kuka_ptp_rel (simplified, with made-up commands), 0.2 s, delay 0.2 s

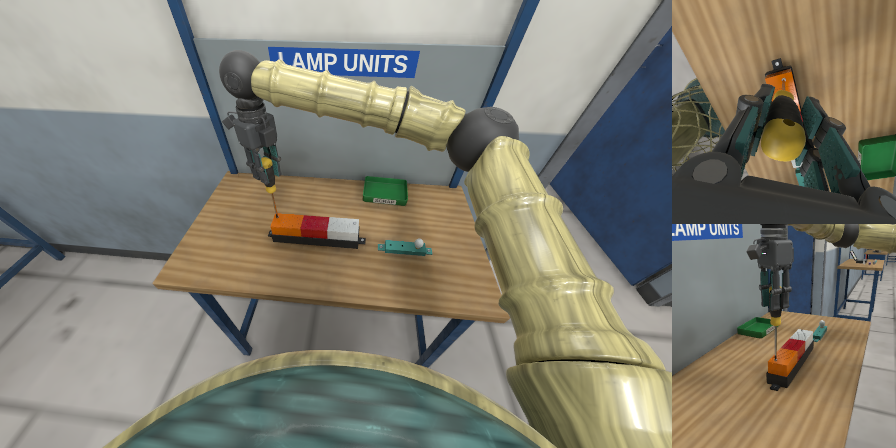R joints 96 3 97 87 -85 -98 -155, 674 253 254, 0 0 -100, 85 -52 0, 32. Torso joints 668. Camera 129 8 656, 68 7 -73, 10 -99 0

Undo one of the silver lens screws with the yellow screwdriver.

PTP_REL {A1 0.22, A2 0.00, A3 -0.30, A4 -0.16, A5 0.37, A6 0.21, A7 19.28}
GRIP(23.3)
